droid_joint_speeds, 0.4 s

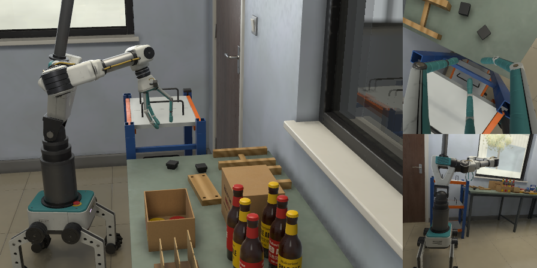R joints 147 70 -117 114 -87 86 37, 557 -317 915, 32 -6 -94, -94 -8 -32, 61, tips 0 -38 200, 32 18 200, -32 18 200. Torso joints 172. Base. Camera 810 -2407 1620, -4 94 -34, 100 4 -1

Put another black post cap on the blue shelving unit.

[-0.37, -0.11, -0.11, -0.82, 0.24, 0.02, -0.14, 0.65, 0.000, 0.000, 0.000, 0.000, 0.000, 0.000, 0.000, 0.000, 0.000, 0.000, 0.000, 0.000, 0.000]
